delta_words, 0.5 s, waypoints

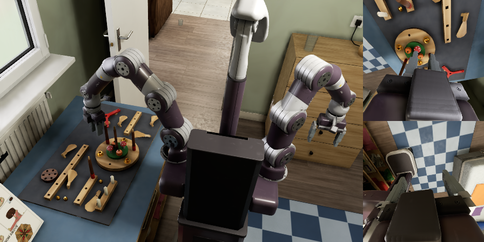R 632 855 919, 0 100 0, 98 0 -21, 94. L -338 957 1038, -1 100 0, -75 -1 66, 30. Base. Camera 1166, 3 65 76, 100 -5 0

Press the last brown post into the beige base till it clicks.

R down 1 near 1 L left 14 down 13 near 128 cw 4 B500500500
